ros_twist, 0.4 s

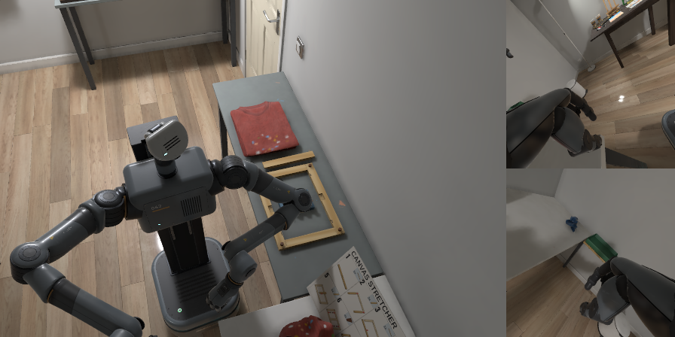R 672 -229 308, 0 -1 -100, 100 7 0, 12, tips 17 27 123, 25 67 125, 6 44 75, -13 40 66. L 401 47 103, 0 0 -100, -32 95 0, 15, tips 17 -25 124, 25 -68 125, 6 -44 75, -13 -40 67. Base. Camera 916 -43 1575, -56 23 -79, 36 93 2

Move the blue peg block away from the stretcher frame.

right_twist: {linear: {x: 0.001, y: 0.001, z: 0.000}, angular: {x: 0.00, y: 0.00, z: 0.00}}
right_gripper: {position: 0.012}
right_thumb: {thumb_x: 0.000, thumb_y: 0.000, thumb_z: 0.000}
right_index: {index_x: 0.000, index_y: 0.000, index_z: 0.000}
right_middle: {middle_x: 0.000, middle_y: 0.000, middle_z: 0.000}
right_ring: {ring_x: 0.000, ring_y: 0.000, ring_z: 0.000}
left_twist: {linear: {x: -0.001, y: 0.001, z: -0.001}, angular: {x: 0.00, y: 0.00, z: 0.00}}
left_gripper: {position: 0.015}
left_thumb: {thumb_x: 0.000, thumb_y: 0.000, thumb_z: 0.000}
left_index: {index_x: 0.000, index_y: 0.000, index_z: 0.000}
left_middle: {middle_x: 0.000, middle_y: 0.000, middle_z: 0.000}
left_ring: {ring_x: 0.000, ring_y: 0.000, ring_z: 0.000}
cmd_vel: {linear: {x: -0.001, y: 0.000}, angular: {z: 0.533}}
